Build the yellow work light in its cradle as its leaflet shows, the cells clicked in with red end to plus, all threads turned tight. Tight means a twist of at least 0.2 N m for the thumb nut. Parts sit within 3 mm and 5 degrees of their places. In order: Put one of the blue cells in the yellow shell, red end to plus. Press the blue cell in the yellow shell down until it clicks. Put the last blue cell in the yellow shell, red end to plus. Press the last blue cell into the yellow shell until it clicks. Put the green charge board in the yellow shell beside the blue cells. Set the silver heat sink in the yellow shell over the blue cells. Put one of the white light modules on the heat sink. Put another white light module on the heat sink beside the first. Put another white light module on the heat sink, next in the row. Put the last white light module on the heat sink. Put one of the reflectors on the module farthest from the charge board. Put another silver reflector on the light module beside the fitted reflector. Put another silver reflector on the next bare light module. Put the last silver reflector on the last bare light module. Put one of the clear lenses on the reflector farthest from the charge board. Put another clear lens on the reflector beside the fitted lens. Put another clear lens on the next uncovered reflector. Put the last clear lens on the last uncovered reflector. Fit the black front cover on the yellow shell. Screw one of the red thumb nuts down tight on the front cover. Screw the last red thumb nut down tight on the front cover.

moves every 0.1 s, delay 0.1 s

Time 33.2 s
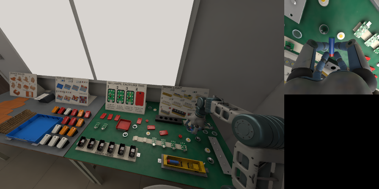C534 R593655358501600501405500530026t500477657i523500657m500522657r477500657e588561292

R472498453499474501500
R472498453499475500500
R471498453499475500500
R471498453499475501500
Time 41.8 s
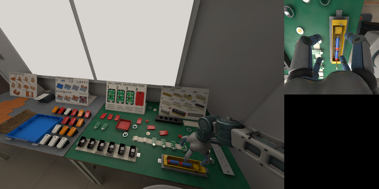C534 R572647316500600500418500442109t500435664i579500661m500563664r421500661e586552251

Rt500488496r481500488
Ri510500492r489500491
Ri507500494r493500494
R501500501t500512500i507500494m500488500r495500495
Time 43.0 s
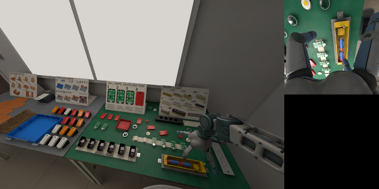C534 R576648320499600500411499454118t500432658i624500639m500569658r376500638e585553255

R512502514500513500500t500511500m500489500
R513503515501514500500t500511500m500488500
R514503516501514500500t500512500m500488500
R515503515500515500500t500512500m500488500
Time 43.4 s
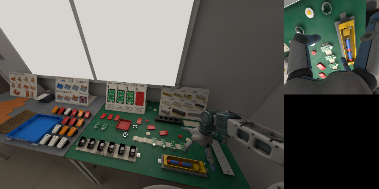C534 R581649326500600500404500472092t500445658i624500639m500556658r376500638e585553261

R515503516500515500500t500513500m500488500
R515503516500515499500t500513500m500487500
R514502516500515499500t500513500m500487500
R514503516501515500500t500513500m500487500
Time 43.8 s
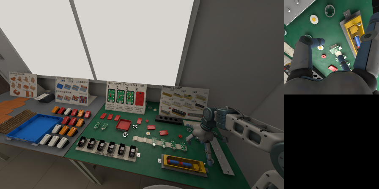C534 R588650333500600500400500494062t500461658i624500639m500542658r376500638e586554268

R515503516501514500500t500513499m500487499
R515503516500514500500t500507499m500487499e505507514
R514503516500515500500t500506500m500494500
R515503515500515499500m500495500
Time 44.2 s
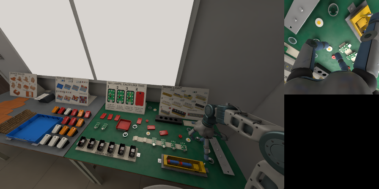C534 R594652340500600500401500515032t500476657i624500639m500527657r376500638e588556275

R515503516501515499500t500501500m500499500
R515503517501515500500t500504498i499500501m500493497r503500503
R515502516500515500500t500502499i500500499m500498499r500500501
R514503516500515500500t500505498i499500501m500494497r503500503
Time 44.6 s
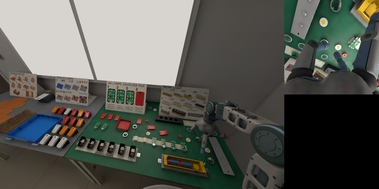C534 R600653347500600500407500537024t500479657i624500639m500522657r376500638e590559282

R514503516501514500500t500505498i494500505m500494497r506500505
R515503516501514499500i493500506r507500506
R515503516500515499500m500496499r507500505
R514502517500515500500i493500505r507500505
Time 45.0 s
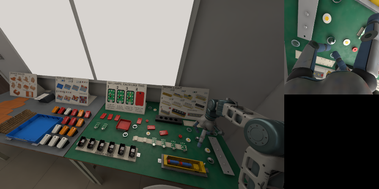C534 R607654354500600500418500557012t500485655i619500642m500515654r381500643e593561289

R515502516500515500500i493500505r507500505
R515503516500515500500t500494503i508500493m500507504r490500492
R514503516501515500500m500507504
R514503516501514499500
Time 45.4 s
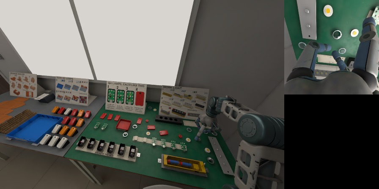C534 R613655361500600499433500574011t500484655i614500646m500515654r387500647e595565296

R514503516500514499500
R515503516500515500500
R515503516501515500500
R515502516501515500500e508512514
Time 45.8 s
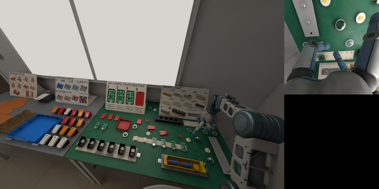C534 R619657368500600499450500587022t500479658i624500638m500520657r376500638e598568303

R514503516500515500500e507512515
R515503516500515499500e506513515
R514503517500514499500e505513515
R514503516501514500500e507512516
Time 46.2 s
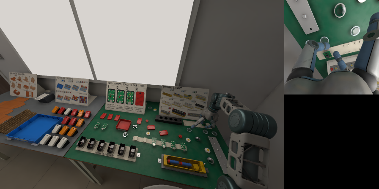C534 R625658375500600500471500596022t500479658i624500638m500520658r376500638e601573310

R514503515501514500500
R513503514500513500500
R512503513500512499500
R511503513501512499500
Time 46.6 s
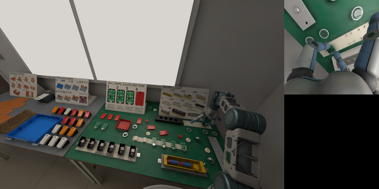C534 R631659381499600500491500600022t500479658i624500638m500520658r376500638e604579317

R510503511501511500500
R508504508500508500500
R505505505
R501506502500502500500
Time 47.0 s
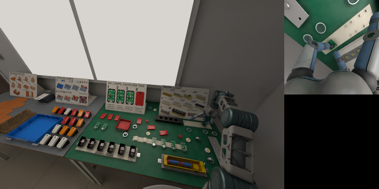C534 R635660386500600500507500600022t500479658i624500638m500520658r376500638e605583322

R501505501
R501505501
hold
hold
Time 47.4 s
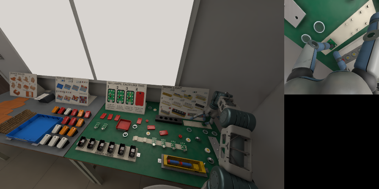C534 R636663387500600500509500600022t500479658i624500638m500520658r376500638e606585323

hold
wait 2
R500500500500501500500
hold
hold
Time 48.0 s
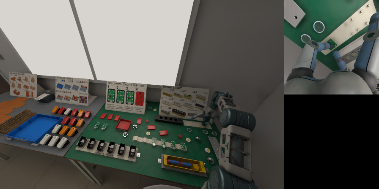C534 R636663387500600500509500600022t500479658i624500638m500520658r376500638e606585323

R502502502500498500500
R503505503500497499500
R504512504500497500500
R503517504500497500500
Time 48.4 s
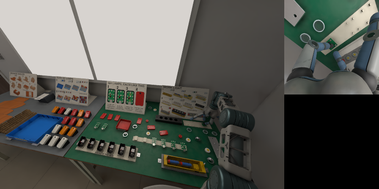C534 R637664387500600500507500600022t500479658i624500638m500520658r376500638e606586324

R502517502500498500500
R501512501
R500509500
hold
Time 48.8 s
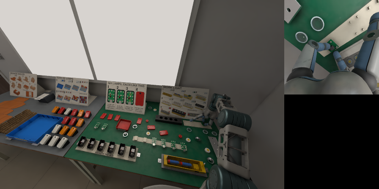C534 R638669389500600500504500600020t500481656i624500638m500520658r376500638e607589326

hold
Rt500502502m500495500
hold
Rm500495500
Rt500503501m500495500
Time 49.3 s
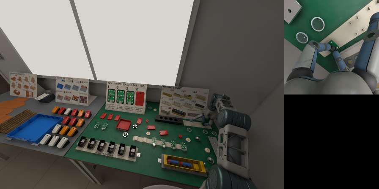C534 R638669388500600499505501600015t500484657i624500638m500517658r376500638e607589326

Rt500504501m500495500
Rt500502501m500494500
Rt500500499i499500501m500495497
Rt500502498i496500504m500491495r503500503
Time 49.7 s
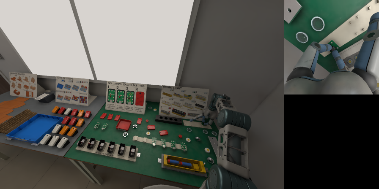C534 R638669389500600499504501600010t500487657i624500638m500515659r376500638e607589326

Ri493500506m500491494r507500506
R500508500m500492496r507500506
Ri493500505r507500506
Ri493500505r507500505
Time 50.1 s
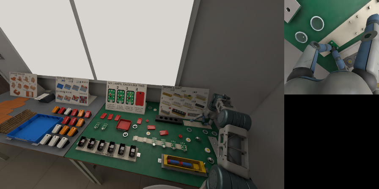C534 R638669389500600500504500600010t500486656i618500643m500515658r381500643e607589326

Ri493500505r507500505
Ri493500505
Ri493500505r506500504
Ri493500504r506500504
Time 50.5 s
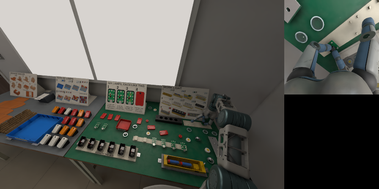C534 R638669389500600500504500600010t500486656i611500648m500515658r388500648e607589326

R500506500
R500503500
R500498500i497500501
R500491500
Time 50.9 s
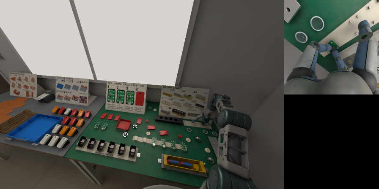C534 R638669389500600500504500600010t500486656i604500652m500515658r394500652e607588326

R497477496
R493467489m500491496
R484469477
R476478466500501500500e490468462
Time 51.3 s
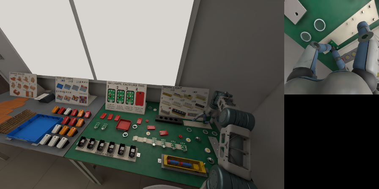C534 R636661386500600500504500600010t500486657i602500653m500515658r394500652e605583322

R472485459500502500500
R470489457500502501500
R469491457499502501500
R469490457499502501500
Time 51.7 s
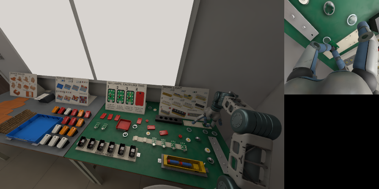C534 R625653371501600501507499600010t500485657i602500653m500514658r394500652e600569305

R470490457499502501500
R470491457499502501500
R470491457499502501500
R469490457499502501500
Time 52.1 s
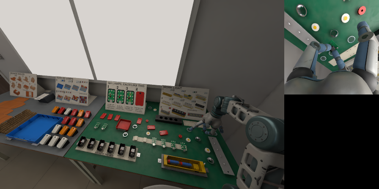C534 R613649352501600501510499600010t500485657i602500653m500514658r394500652e593559287

R469490457
R470491457499502501500
R470491457
R469490457499502501500
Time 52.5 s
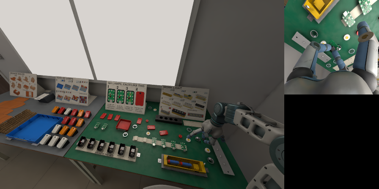C534 R600645334501600501513499599010t500485657i602500653m500514658r394500652e588554267

R469490457
R470493458499502501500
R474508463499502501500
R480524471
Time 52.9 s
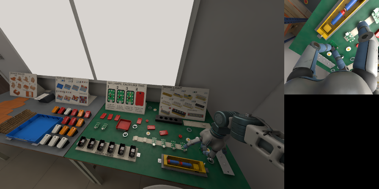C534 R587641316501600501515499599010t500485657i602500653m500514658r394500652e586553247

R488534484499501501500
R496537494e496496517
R499530499e494496519
R500519499
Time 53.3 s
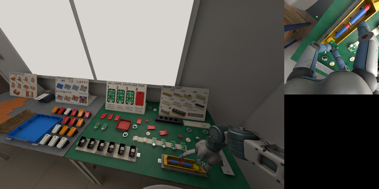C534 R582654307501600500517500599010t500485657i602500653m500514658r394500652e586553245

R500508501
hold
hold
hold
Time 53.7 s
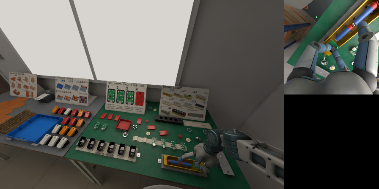C534 R582660307500600500517500599010t500485657i602500653m500514658r394500652e585553249

hold
hold
hold
R500501500501500500500
R501502499503500499500
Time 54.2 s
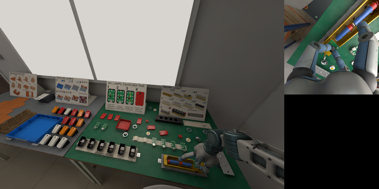C534 R582659307500600500517500599010t500485657i602500653m500514658r394500652e585553248

R501503498505499499500
R501504497506499499500e496500487
R501506497505499499500e495501491
R501507497503500500500e496501496
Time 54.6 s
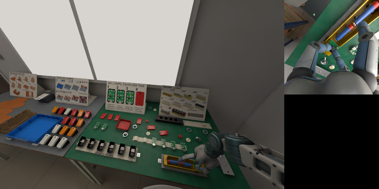C534 R582661307501600507516493598010t500485657i602500653m500514658r394500652e585553245

R501508499502500500500e497501501
R500507500e498501503
R500505500
R500502500
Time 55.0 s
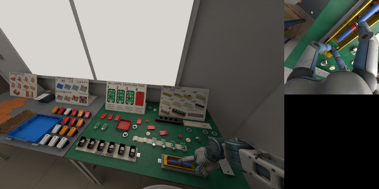C534 R582664307502599510516490598010t500485657i602500653m500514658r394500652e583553245

hold
hold
R501500501
R503500501500501501500
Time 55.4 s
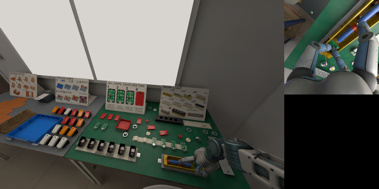C534 R582664306502599510516490598010t500485657i602500653m500514658r394500652e583553245

R503501501
R502503501
R501504501
R500505500
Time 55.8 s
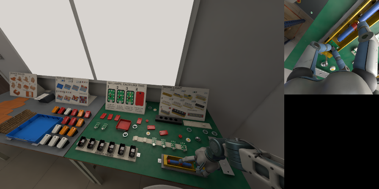C534 R583665307501599510517490598010t500485657i602500653m500514658r394500652e584553246

R500505500e496502502
R500500500e500500500
hold
hold
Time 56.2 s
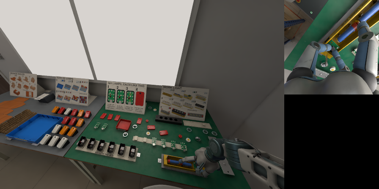C534 R584665307501599510517490598010t500486656i602500653m500514658r394500652e584553246

R500500500
hold
hold
Rm500493496
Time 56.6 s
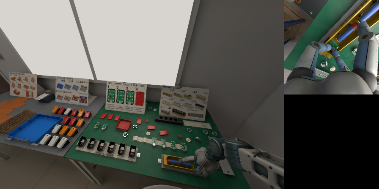C534 R583665307501599510517490598010t500485657i602500653m500514658r394500652e584553246

Rt500502499m500496498
Rt500499500m500501500
Rt500498500
Rm500501500
Rt500499500
R500501500
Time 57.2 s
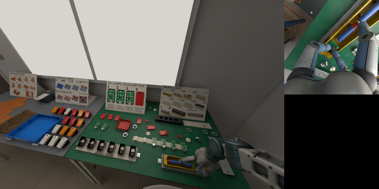C534 R583665307501599510517490598011t500484656i602500653m500514658r394500652e584553246

Rm500502500
Rt500498500m500504500
hold
Rt500497501m500504501
R500499501m500505502
hold
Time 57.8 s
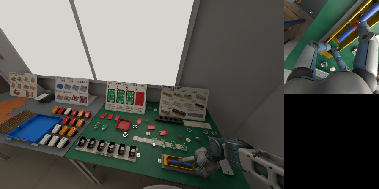C534 R583665307501599510517490598013t500483656i602500653m500515656r394500652e584553246

R500499500
R500498500m500505503
R500493500m500505503
R501487501t500501500m500505502
